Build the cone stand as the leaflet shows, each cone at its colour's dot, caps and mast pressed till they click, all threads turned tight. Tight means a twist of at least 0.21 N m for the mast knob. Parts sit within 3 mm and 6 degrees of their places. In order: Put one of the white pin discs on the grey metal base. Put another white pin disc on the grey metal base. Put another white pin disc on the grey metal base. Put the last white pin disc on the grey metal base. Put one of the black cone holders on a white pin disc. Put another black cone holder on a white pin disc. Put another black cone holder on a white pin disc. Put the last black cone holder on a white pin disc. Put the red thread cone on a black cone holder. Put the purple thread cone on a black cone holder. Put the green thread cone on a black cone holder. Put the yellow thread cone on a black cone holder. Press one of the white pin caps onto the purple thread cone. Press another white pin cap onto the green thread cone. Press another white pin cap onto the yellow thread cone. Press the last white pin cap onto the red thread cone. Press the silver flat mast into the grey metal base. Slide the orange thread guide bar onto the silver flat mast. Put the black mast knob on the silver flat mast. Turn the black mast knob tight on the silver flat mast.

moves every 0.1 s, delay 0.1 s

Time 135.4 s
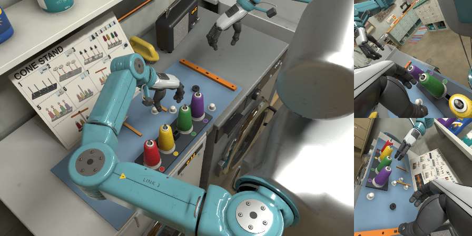C553 R540662454500600501404500471051t515514624i522580625m504580625e632625452 L493676401501600500421501438052t515487625i521420626m504420625e461631318

L504537539500487500500
L503540530501490501500
L503539521501493501500
L502533512501496501500
L500526506501498501500
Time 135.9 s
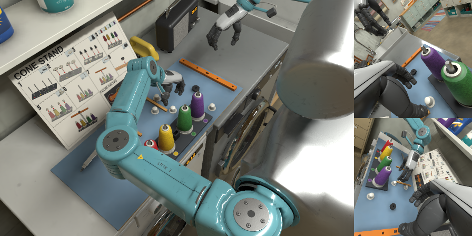C553 R540662454500600501404500471051t515514624i522580625m504580625e632625452 L496693419501600499436500423052t515487625i521420626m504420625e470639332

L499515502
hold
L500501500500500500500
hold
hold
Lt500493500i500506500m500506500
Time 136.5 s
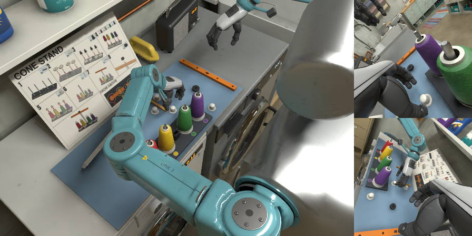C553 R540662454500600501404500471051t515514624i522580625m504580625e632625452 L496700421500600500438500422052t515487625i521420626m504420625e472643333

Li500512500m500511500
Lm500511500
Lt500495500m500505500
Lt500496500m500503500
Lt500496500m500501500
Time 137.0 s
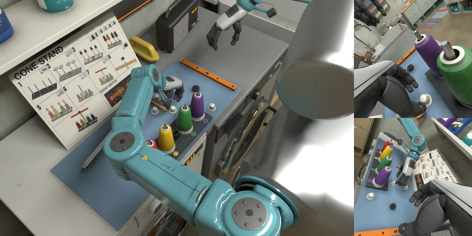C553 R540662454500600501404500471051t515514624i522580625m504580625e632625452 L496700421500600500438500422033t515479625i521431626m504430625e472643333

Lt500498500i500502500m500502500
Lt501494499i500505499m500503499
L500503500t500498500i500499500m500500499
L500510500i500498500m500499500
L501516500e503505501
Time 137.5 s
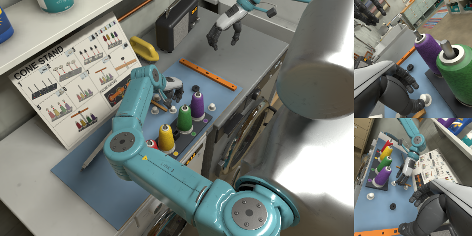C553 R540662454500600501404500471051t515514624i522580625m504580625e632625452 L496701421500600500438500422026t515474624i521434625m504433625e472643333

L501517500
L500514500500499500500
L500511500
L500507500
hold
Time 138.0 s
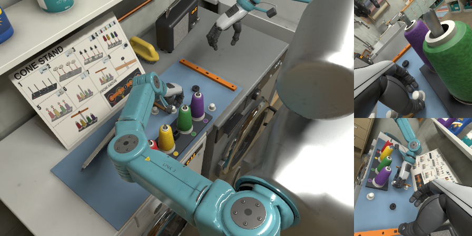C553 R540662454500600501404500471051t515514624i522580625m504580625e632625452 L496708421501600500438500421028t515475625i521432625m504432625e474646334

hold
hold
Lt500494500i500505500m500505500
hold
Lt500494500i500506500m500505500
Lt500495500i500506500m500505500
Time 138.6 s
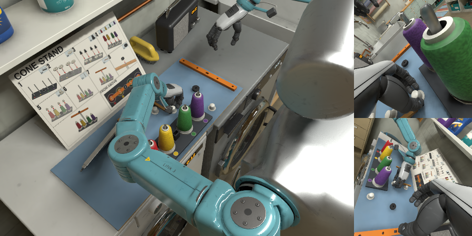C553 R540662454500600501404500471051t515514624i522580625m504580625e632625452 L496708421501600500438500421019t515470625i521436626m504436625e474647334

Lt500495500i500506500m500505500
Lt500495500i500506500m500505500
Lt500496499i500503499m500501500
Lt501488496i499507497m500503498
Lt502481493i499510495m500505497
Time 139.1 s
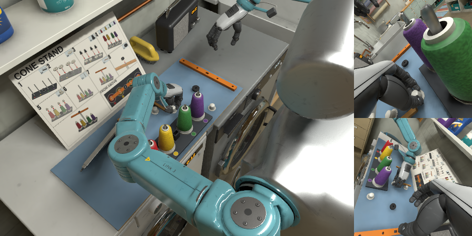C553 R540662454500600501404500471051t515514624i522580625m504580625e632625452 L496708421501600500438500421012t515467625i522441626m504439626e474647334

Lt502480492i499512495m500506497
L500496500t502481493i499513495m501508497
L500488500500501500500
L502477500
L504468498500503500500t501482493
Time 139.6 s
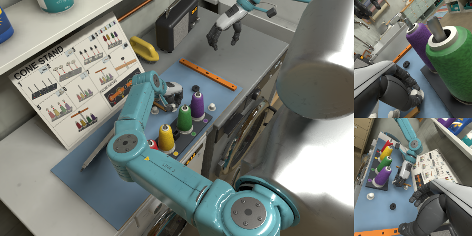C553 R540662454500600501404500471051t515514624i522580625m504580625e632625452 L496705421501600500438500422009t516464624i522441625m504439625e473646333

L506461497500504500500
L509456497500506500500e494475500
L513454496500508500500e496474502
R500500500 L517455494499511500500e499477503
L521460492499514500500e502481505
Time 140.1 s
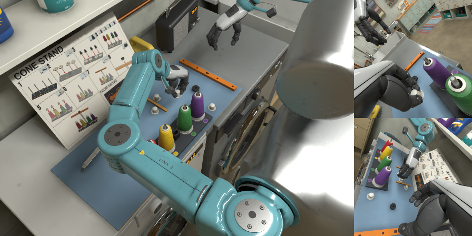C553 R540662454500600501404500471051t515514624i522580625m504580625e632625452 L501683419500600500430500428009t515465624i521442625m504439625e470635333

L523467491500516499500e503486505
L524475491500517499500
L523483491500517500500
L520489493500515500500
L517495494499512500500
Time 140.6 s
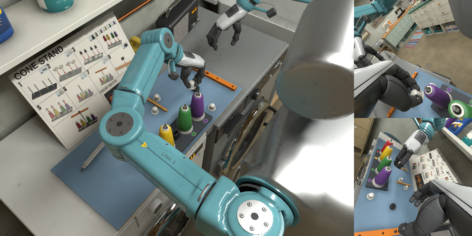C553 R540662454500600501404500471051t515514624i522580625m504580625e632625452 L512669414500600500413500451009t515465624i521442625m504439625e472628336

L512500495499509500500
L508506497500506500500
L504507499500504499500
hold
hold
